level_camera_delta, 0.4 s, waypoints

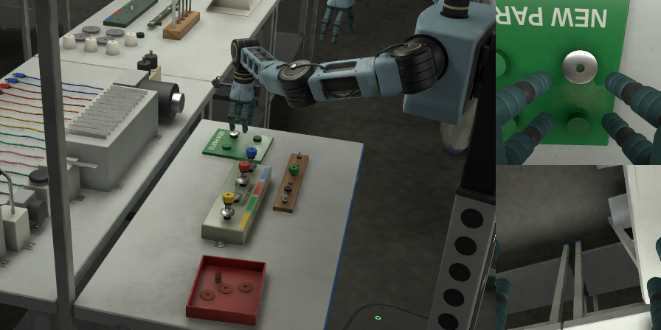R 304 696 2150, 0 100 0, -48 0 -88, 112, tips 19 -66 131, 19 66 131, -19 66 131, -19 -66 131. L 33 923 1973, 0 100 0, 23 0 97, 39, tips 18 27 131, 19 -28 131, -19 -27 131, -19 27 131. Base. Camera 981, 3 47 88, 100 -6 0

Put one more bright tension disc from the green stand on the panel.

R500500500500500500500 L499531501500500500493t500498500i500502500m500503500r500497500 B500500500
